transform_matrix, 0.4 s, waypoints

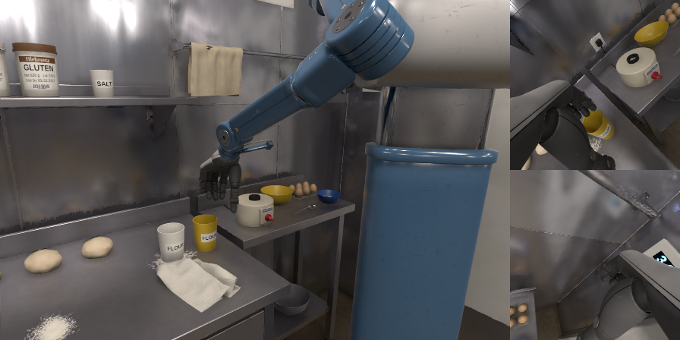R 781 106 1456, 0 0 -100, 100 0 0, 136, tips 21 -15 175, 30 148 177, 6 149 178, -18 150 173, -40 147 146. L 22 552 1089, 1 1 -100, -83 -55 -1, 105, tips 22 -8 178, 29 -136 179, 6 -132 178, -17 -135 172, -39 -138 150. Camera -953 330 1446, 96 13 -24, 13 -99 1
right matrix: 0.000 1.000 -0.002 0.781 1.000 0.000 -0.002 0.106 -0.002 -0.002 -1.000 1.456; gripper: 0.136; thumb: 0.021 -0.015 0.175; index: 0.030 0.148 0.177; middle: 0.006 0.149 0.178; ring: -0.018 0.150 0.173; little: -0.040 0.147 0.146
left matrix: 0.553 -0.833 0.008 0.022 -0.833 -0.553 0.005 0.552 0.000 -0.010 -1.000 1.089; gripper: 0.105; thumb: 0.022 -0.008 0.178; index: 0.029 -0.136 0.179; middle: 0.006 -0.132 0.178; ring: -0.017 -0.135 0.172; little: -0.039 -0.138 0.150

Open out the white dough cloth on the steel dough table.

right matrix: 0.000 1.000 -0.001 0.781 1.000 0.000 -0.001 0.105 -0.001 -0.001 -1.000 1.455
left matrix: 0.643 -0.766 0.001 -0.073 -0.766 -0.643 0.009 0.568 -0.006 -0.006 -1.000 1.053; gripper: 0.111; thumb: 0.022 0.000 0.177; index: 0.030 -0.133 0.178; middle: 0.006 -0.133 0.178; ring: -0.017 -0.133 0.172; little: -0.039 -0.134 0.152
